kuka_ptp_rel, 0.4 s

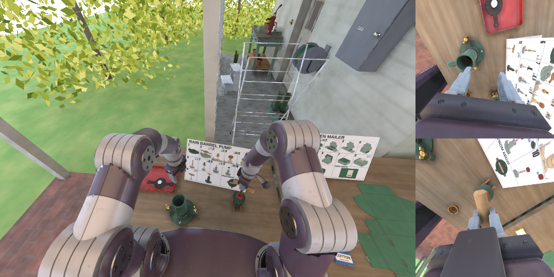R joints -8 23 34 104 1 19 -53, 393 -144 242, 0 0 -100, 86 -50 0, 23. L joints -1 -8 68 82 0 39 -113, 392 184 301, 0 0 -100, 91 -41 0, 60. Torso joints 822. Base. Camera 22 8 959, 69 6 -72, 9 -100 0

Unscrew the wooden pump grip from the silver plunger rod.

R: PTP_REL {A1 -0.03, A2 -0.25, A3 0.34, A4 -0.20, A5 -0.22, A6 0.15, A7 -46.23}
R: GRIP(0.4)
